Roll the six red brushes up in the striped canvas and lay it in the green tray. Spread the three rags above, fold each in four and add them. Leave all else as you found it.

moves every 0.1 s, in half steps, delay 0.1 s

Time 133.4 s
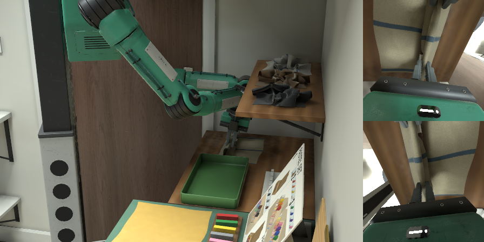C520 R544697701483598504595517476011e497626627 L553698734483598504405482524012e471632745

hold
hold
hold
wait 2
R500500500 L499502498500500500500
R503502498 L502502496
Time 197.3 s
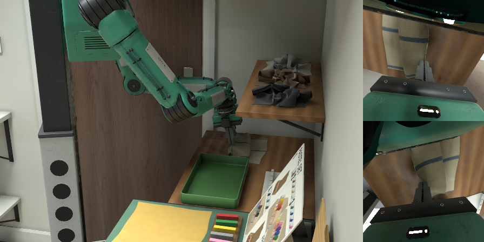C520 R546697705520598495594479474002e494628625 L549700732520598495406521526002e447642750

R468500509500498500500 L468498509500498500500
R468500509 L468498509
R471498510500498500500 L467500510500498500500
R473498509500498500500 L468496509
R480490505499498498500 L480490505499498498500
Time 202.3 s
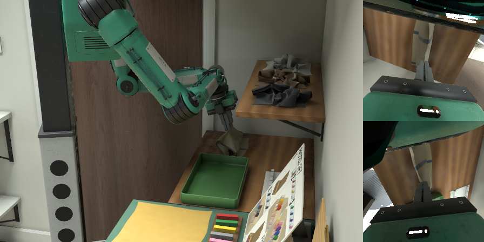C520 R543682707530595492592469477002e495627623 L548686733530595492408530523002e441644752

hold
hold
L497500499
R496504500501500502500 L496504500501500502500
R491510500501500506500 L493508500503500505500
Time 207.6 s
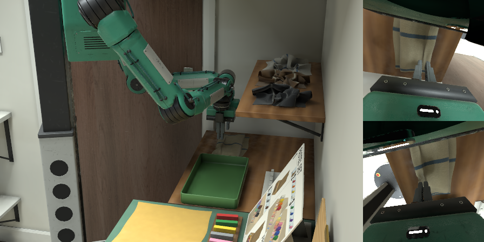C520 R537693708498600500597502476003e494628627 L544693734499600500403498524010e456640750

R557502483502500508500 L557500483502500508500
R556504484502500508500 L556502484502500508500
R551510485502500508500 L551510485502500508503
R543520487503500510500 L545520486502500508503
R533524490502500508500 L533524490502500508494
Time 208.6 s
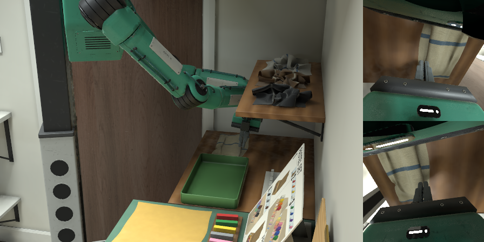C520 R556699703486599503596514476003e502620636 L564700730486599503404486524003e481626742

hold
hold
hold
hold
hold
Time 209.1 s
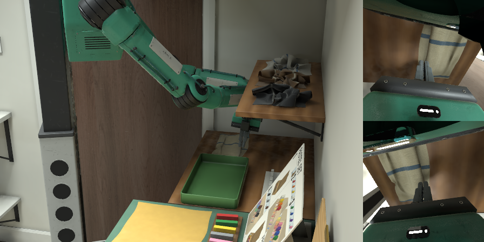C520 R556699703486599503596514476003e502620636 L564700729486599503404486524003e481626742

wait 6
R501504497 L502504499
R505510497499500498500 L505510497
R508516498 L507516496501500497500
R508518498501500497500 L507520496
R504518495 L503518498
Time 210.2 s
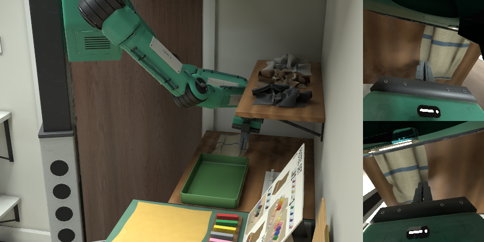C520 R558702703487599503596513476003e503619638 L565703729487599503404487524003e483624741

R500516496500500500500 L501514497500500500500
R493510500499500503500 L493510500501500502500
R486506503 L486504503
R481502504501500502500 L481502506499500503500
R480500502501500502500 L480500505499500503500
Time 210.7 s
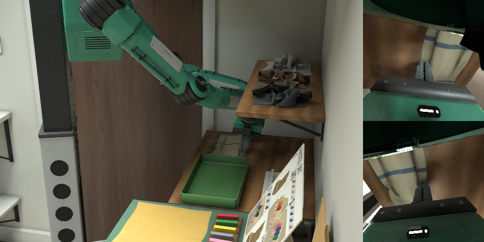C520 R557706703486599503596514476003e502619640 L564706729486599504404486524003e483625741

R485498502501500502500 L485498502501500502500
R489498501 L489498501
hold
R496498500
hold
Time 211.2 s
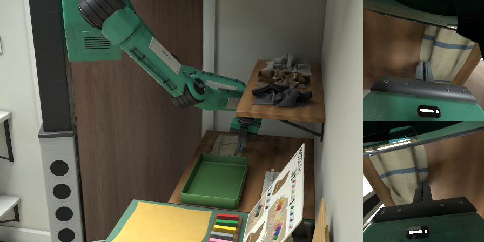C520 R555706704485599503596515476003e501620639 L562706730485599504404485524003e481626742

hold
hold
hold
R497500499 L497500499
R497502499 L497504499
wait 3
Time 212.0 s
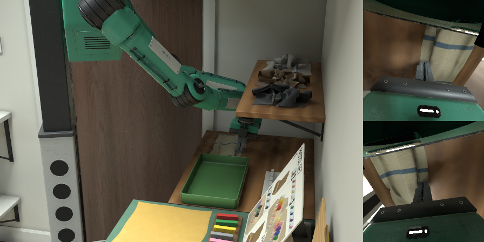C520 R555706704485599504596515476003e501620639 L562707730485599504404485524003e482625741

L497498499
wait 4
R496502498501500502500 L497500499501500502500
R496502498500500504500 L497500499500500504500
hold
R497502499501500502500
hold
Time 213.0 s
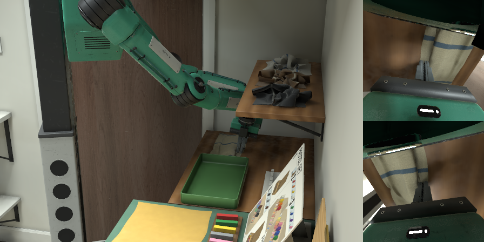C520 R555706704483599504596517476003e501619640 L562707730483599504404483524003e483624741

hold
R493500500500500500510 L494500501500500500510
R488500500 L489500501
L489500501
hold
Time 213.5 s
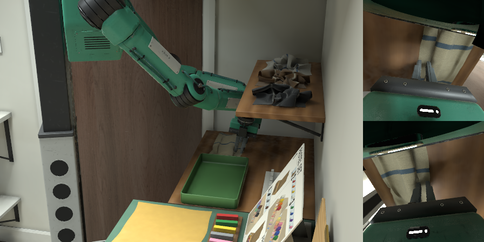C520 R554706704484599504596517476013e501620639 L561707730483599504404483524013e482626742

hold
hold
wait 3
R493502500499500498510 L494500501501500497510
R490502499498500497500 L492500502500500496500
R488502500499500494500 L489500501499500494500
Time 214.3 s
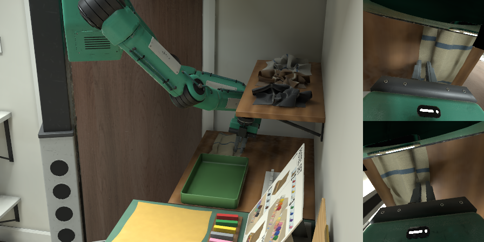C520 R553705704485599504596516476022e500621639 L560707730485599504404484524022e480627742

R492502498499500494500 L492502502499500494500
L494500501500500496500
R496502498
L498500501
hold
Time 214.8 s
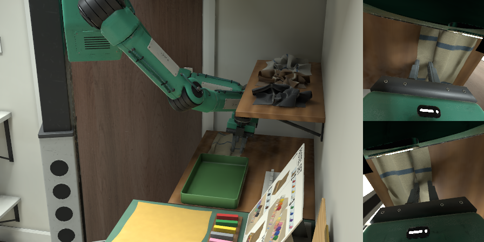C520 R552706704488599503596512476023e499622637 L559707730488599503404488524023e477629743

hold
hold
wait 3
R493502500498500497512 L494500501498500497512
R491502500499500494500 L492500502499500494500
Re501500495 L492500502
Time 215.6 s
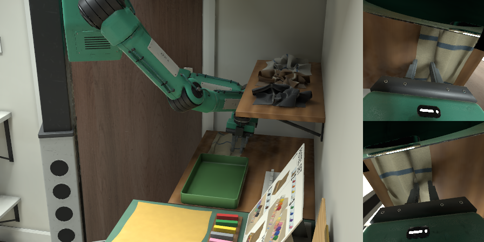C520 R552706705491600502597510476035e498623636 L559707731491600502403490524035e474631744

L496500500499500498500
hold
R496500498
hold
hold
R496502498499500498513 L497500499501500497513e500500491
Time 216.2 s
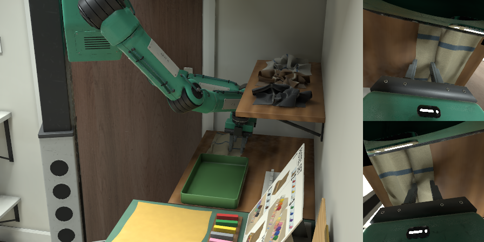C520 R551706705491600503597509476035e499623635 L558707731491600502403491524035e473631744

R495502499498500497500 L496500500500500496500
R495502496498500497500
hold
hold
hold
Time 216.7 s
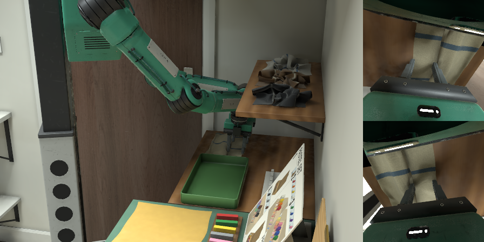C520 R551706705494600502597507476047e498623635 L558707731493600502403493524048e472632744

hold
hold
R496500498500500500513 L497500499499500498513
R495502499499500498500
L496500500
L497500499
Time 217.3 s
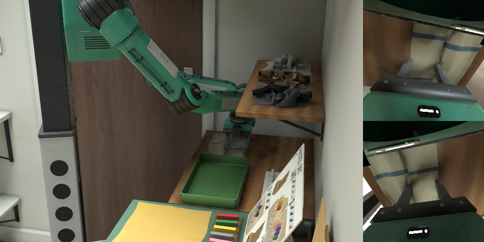C520 R551706705495600501597505476060e498624634 L558707731494600501403494524061e471633744

hold
hold
hold
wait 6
R493500500500500500514 L493500500500500500514
R490502499 L489500501499500498500
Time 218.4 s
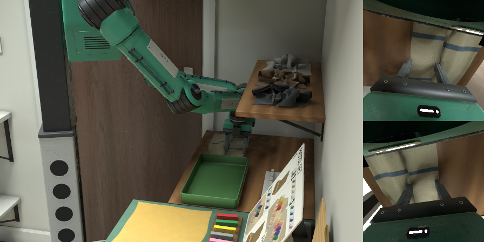C520 R550706705495600501597505476072e498624634 L557707731494600501403494524070e470633744

R488502500 L488500502
R488502500500500500500 L490500503
L494500501
hold
hold
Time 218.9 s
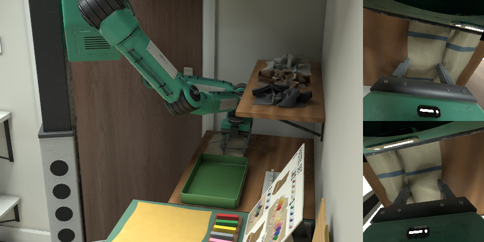C520 R549706705496600501597504477074e497625633 L556707731495600501403495524075e468634745

hold
R489500501500500500514 L489500501502500499514
R483500503 L485500502
R485500502 L488500502
L496500500500500500500
hold
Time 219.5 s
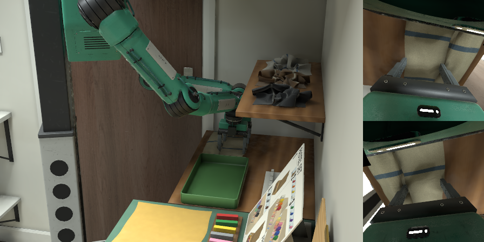C520 R547706705497600501597503477088e496625632 L554707732496600501403496524089e466635745

hold
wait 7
R497498499498500497500 L497496499498500497500
R497496499499500494500 L497494499498500492500
R498494501 L498492501
hold
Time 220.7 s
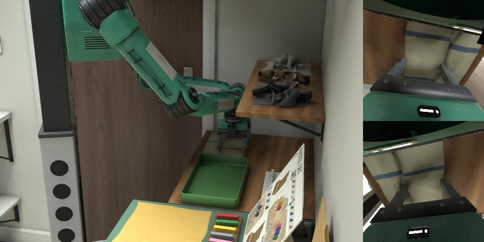C520 R547706706499600500597501476088e495626632 L554707732500600500403500524089e463637746

R498496501499500498500
R499498498
hold
R497498499500500500492 L496498498500500500492
R488498502 L487498501
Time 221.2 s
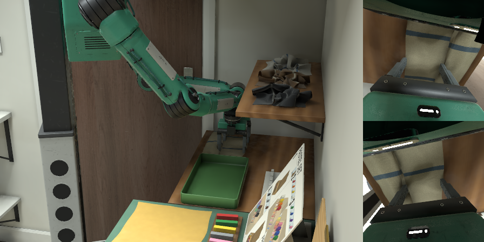C520 R547705706500600500597500476088e495626632 L554706732500600500403500524086e463637746

R477498504500500500492 L477498504
R471498505500500500492 L470500508500500500492
R471498505 L472498507
R480500502500500500492 L481498504500500500492
hold
